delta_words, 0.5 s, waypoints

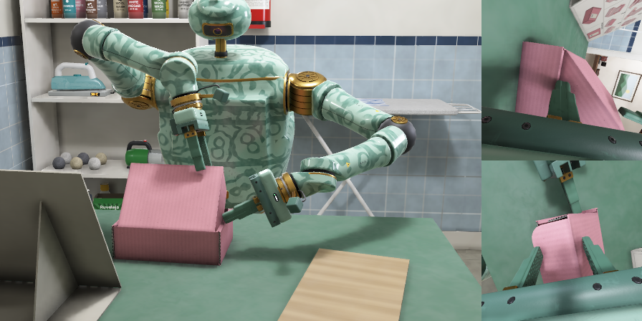R -82 318 1276, 26 94 -24, -15 -21 -97, 62. L -25 414 1205, -91 41 -11, -42 -90 10, 0. Base. Camera 500, 0 24 97, 100 0 0

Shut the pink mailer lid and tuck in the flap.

R down 46 away 2 tipnear 3 tipleft 1 open 1 L left 1 down 12 tipaway 0 open 1 B500499500
